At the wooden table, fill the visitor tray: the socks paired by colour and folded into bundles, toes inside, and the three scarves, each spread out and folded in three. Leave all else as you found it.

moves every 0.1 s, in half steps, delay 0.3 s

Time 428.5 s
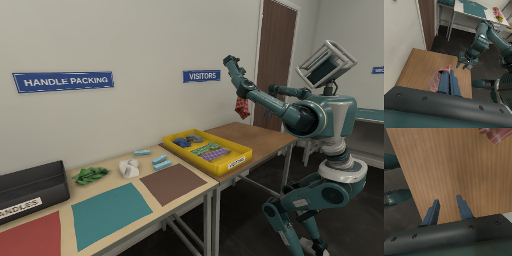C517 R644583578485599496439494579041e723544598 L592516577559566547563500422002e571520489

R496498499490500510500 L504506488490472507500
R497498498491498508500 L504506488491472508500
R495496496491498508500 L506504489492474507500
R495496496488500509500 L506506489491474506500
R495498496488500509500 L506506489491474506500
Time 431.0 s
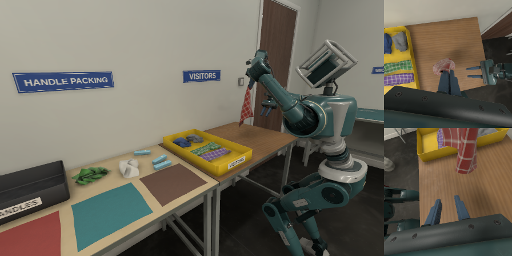C517 R635579573445572458439500580032e737558597 L600523562487593535594500535002e583497476

R486500495493500510500 L506506489491474496500
R486500495494500511500 L504506491491474496500
R488498496494500511500 L506504492491474496500
R492500497495500506500
L501502498498496499500
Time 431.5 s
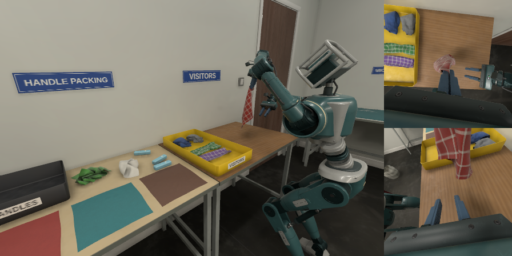C517 R631579571439564454439500580032e737562597 L601525559484596524584500555002e588495479

hold
hold
hold
hold
hold
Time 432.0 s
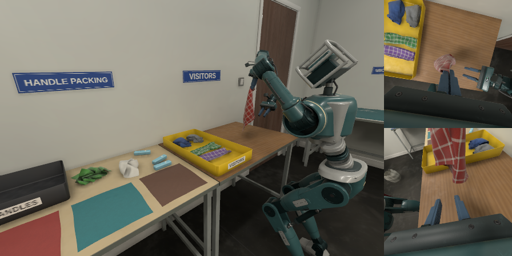C517 R630579571437562452439500580032e737563597 L602525559484597521580500560002e589494480

hold
hold
hold
hold
hold
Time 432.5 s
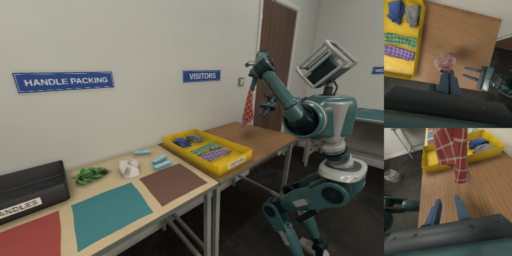C517 R630579571437562452439500580032e737563597 L602525559484597521580500560002e589494480

hold
hold
hold
hold
hold
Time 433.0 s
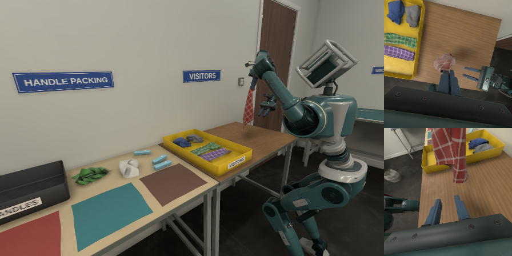C517 R630579571437562452439500580032e737563597 L602525559484597521580500560002e589494480

hold
hold
hold
hold
R490478497499500502500
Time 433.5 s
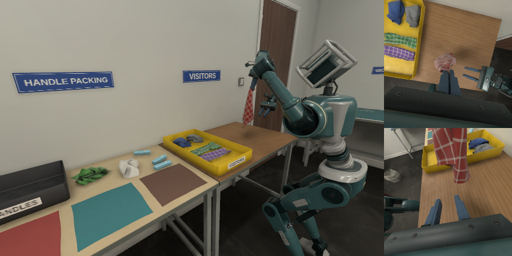C517 R630579571437562452439500580032e737563597 L602525559484597521580500560002e589494480

R479458494
R476450495499500502500
R478450493498500503500e472476507
R478450493498500503500
R478454493
R485472496499500502500
